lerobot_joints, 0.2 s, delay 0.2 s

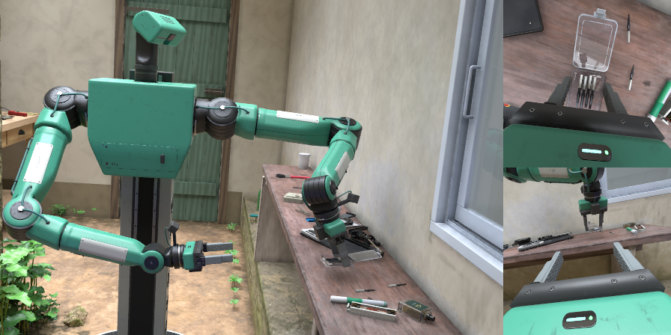R joints 45 7 -97 88 -136 -20 0, 383 290 852, 2 99 14, 100 -3 2, 93. L joints 36 87 -56 112 -119 87 128, 417 600 863, -6 40 -92, 99 15 0, 60. Torso joints 634. Camera 1806 234 1355, -98 7 -18, 6 100 7
{"right_j1.pos": 45.0, "right_j2.pos": 6.7, "right_j3.pos": -96.7, "right_j4.pos": 87.5, "right_j5.pos": -136.2, "right_j6.pos": -19.6, "right_j7.pos": -0.1, "right_grip.pos": 85, "left_j1.pos": 36.3, "left_j2.pos": 87.1, "left_j3.pos": -56.1, "left_j4.pos": 111.7, "left_j5.pos": -119.3, "left_j6.pos": 86.6, "left_j7.pos": 127.8, "left_grip.pos": 55, "t1.pos": 633.6}

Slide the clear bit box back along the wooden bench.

{"right_j1.pos": 45.1, "right_j2.pos": 6.7, "right_j3.pos": -96.9, "right_j4.pos": 87.5, "right_j5.pos": -135.7, "right_j6.pos": -20.0, "right_j7.pos": -0.5, "right_grip.pos": 87, "left_j1.pos": 35.2, "left_j2.pos": 86.2, "left_j3.pos": -56.8, "left_j4.pos": 102.8, "left_j5.pos": -119.5, "left_j6.pos": 82.1, "left_j7.pos": 124.3, "left_grip.pos": 50, "t1.pos": 633.6}
